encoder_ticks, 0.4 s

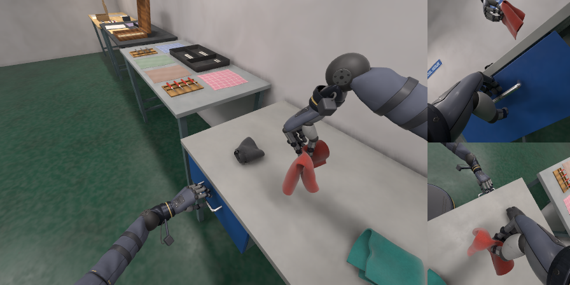R joints 88 53 -75 100 93 -91 -8, 502 -247 1023, -23 -34 -91, 52 75 -41, 4, tips 15 29 125, 22 49 125, 3 48 126, -13 47 121, -28 49 110. L joints 13 17 -28 68 128 -41 -113, 539 36 709, 41 -65 -64, -34 54 -77, 42, tips 15 -18 124, 21 -75 126, 4 -75 126, -13 -76 122, -27 -78 109. Torso joints 670. Base. Head 0 42. Camera 134 0 1388, 74 0 -67, 0 -100 0
3054,2646,1195,3183,3108,1011,1961,4,15,29,125,22,49,125,3,48,126,-13,47,121,-28,49,110,2195,2241,1728,2817,3506,1582,757,42,15,-18,124,21,-75,126,4,-75,126,-13,-76,122,-27,-78,109,670,0,0,2048,2048,2525

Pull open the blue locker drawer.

3054,2645,1195,3183,3107,1011,1961,0,17,52,118,20,38,121,4,42,123,-13,47,121,-28,50,109,2198,2237,1728,2811,3505,1583,756,42,15,-18,124,21,-75,126,4,-75,126,-13,-75,122,-27,-78,109,670,0,0,2048,2047,2525
